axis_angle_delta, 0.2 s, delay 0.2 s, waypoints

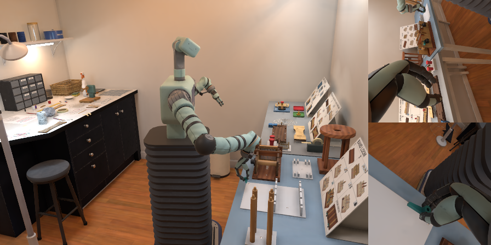R 353 -311 58, 37 -17 -91, -86 29 -41, 8, tips 13 31 104, 20 51 105, 6 51 105. L 234 485 222, 50 18 -84, -37 93 -2, 23, tips 13 -22 105, 20 -57 106, 6 -57 105. Base. Camera 236 -1624 818, -13 94 -33, 99 11 -6

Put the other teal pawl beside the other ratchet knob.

right position: -1.2 9.5 1.5; rotation: -0.43 -0.80 0.42 24.0; gripper: 0.0; thumb: 0.1 1.1 -0.4; index: -0.1 -0.6 -0.2; middle: 0.0 -0.6 -0.3
left position: 0.0 0.0 0.0; rotation: 0.27 -0.76 -0.59 0.4; gripper: 2.3; thumb: 0.0 0.0 0.0; index: 0.0 0.0 0.0; middle: 0.0 0.0 0.0
base: 0.0 0.0 0.0
